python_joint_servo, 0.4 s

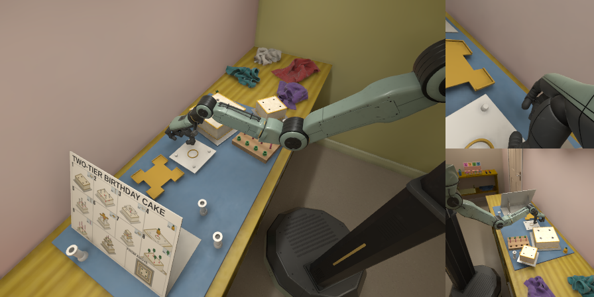R joints -51 38 65 -1 -63 1, 542 600 55, 3 4 -100, 64 77 5, 30, tips 21 22 130, 22 90 132, 8 52 89, -13 48 79. Torso joints 618. Base. Camera -168 654 790, 62 -23 -75, -35 -94 -1
arm.servo_j([-0.893, 0.668, 1.133, -0.015, -1.106, 0.018])
arm.gripper.move(0.030)
arm.move_thumb(0.021, 0.022, 0.130)
arm.move_index(0.022, 0.090, 0.132)
arm.move_middle(0.008, 0.052, 0.089)
arm.move_ring(-0.013, 0.048, 0.079)
torso.move(0.618)
base.move(0.000, 0.000, 0.000)

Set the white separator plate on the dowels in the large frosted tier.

arm.servo_j([-0.900, 0.641, 1.199, -0.017, -1.143, 0.021])
arm.move_thumb(0.022, 0.022, 0.129)
arm.move_index(0.021, 0.090, 0.132)
arm.move_middle(0.008, 0.052, 0.090)
arm.move_ring(-0.013, 0.048, 0.080)
